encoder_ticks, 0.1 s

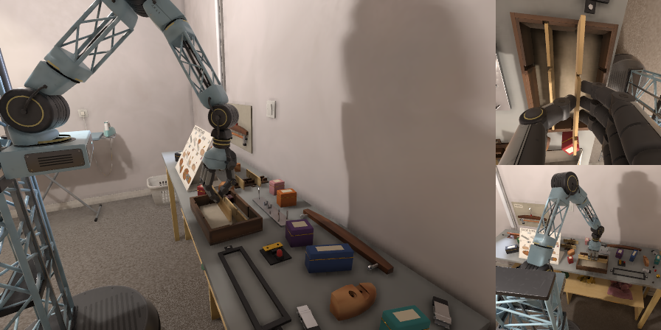R joints 15 41 -18 114 21 37 137, 548 -275 111, -11 8 -99, -99 7 12, 0, tips 0 -14 176, 30 9 178, 0 9 178, -30 9 178. Torso joints 596. Camera 251 -1014 463, 48 83 -30, 86 -51 -2
2223,2510,1845,3341,2282,2466,3604,0,0,-14,176,30,9,178,0,9,178,-30,9,178,596

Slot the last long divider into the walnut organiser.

2226,2519,1849,3340,2288,2456,3601,0,0,9,164,30,-4,172,0,0,174,-30,-4,172,596
